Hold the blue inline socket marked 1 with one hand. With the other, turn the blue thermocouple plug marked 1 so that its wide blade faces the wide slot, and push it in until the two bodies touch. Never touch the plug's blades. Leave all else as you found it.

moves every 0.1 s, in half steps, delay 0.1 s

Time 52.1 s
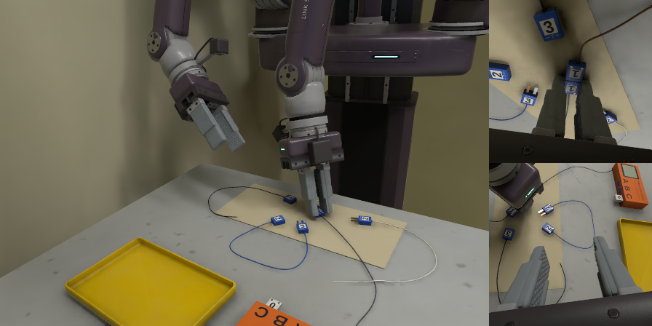C524 R491560399545565439452460422050e485459454 L527589390510594467596500528015e543470418

hold
hold
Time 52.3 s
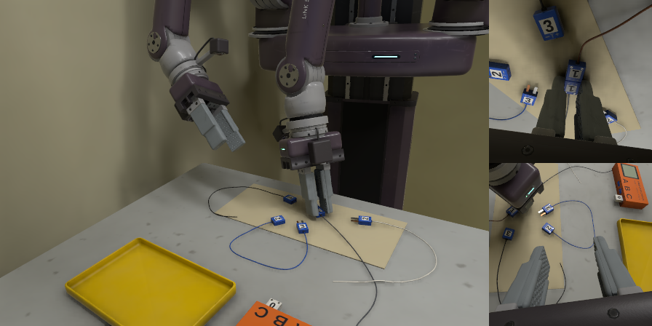C524 R491560399545565439452460422050e485459454 L527589390510594467596500528015e543470418

hold
hold
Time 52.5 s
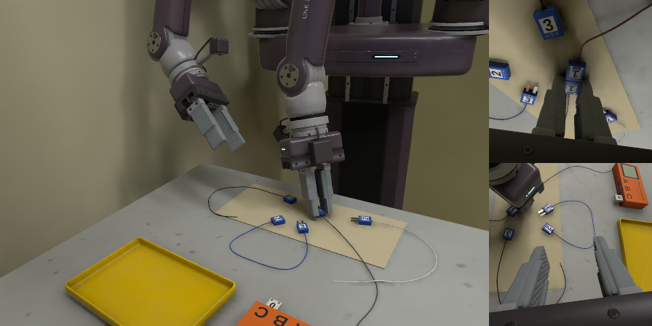C524 R491560399545565439452460422050e485459454 L527589390510594467596500528015e543470418

hold
L502500501500500500510
L502500501500500500509
